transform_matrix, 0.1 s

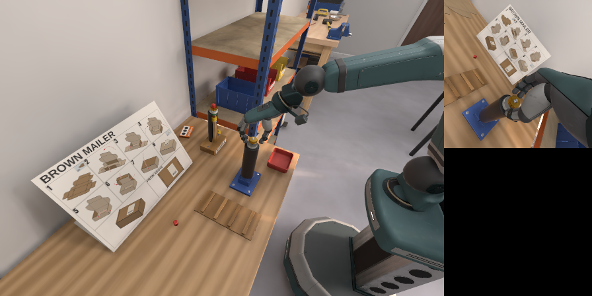R 598 101 1011, 0 0 -100, 99 16 0, 36, tips 15 21 124, 24 71 126, 6 72 125. Base. Camera 526 598 1440, 24 -68 -70, -93 -36 3
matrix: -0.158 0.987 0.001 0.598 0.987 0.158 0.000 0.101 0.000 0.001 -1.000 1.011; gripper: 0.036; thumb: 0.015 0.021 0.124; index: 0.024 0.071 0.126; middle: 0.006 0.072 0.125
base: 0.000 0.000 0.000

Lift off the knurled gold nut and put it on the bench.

gripper: 0.027; thumb: 0.015 0.026 0.124; index: 0.024 0.065 0.126; middle: 0.006 0.067 0.125
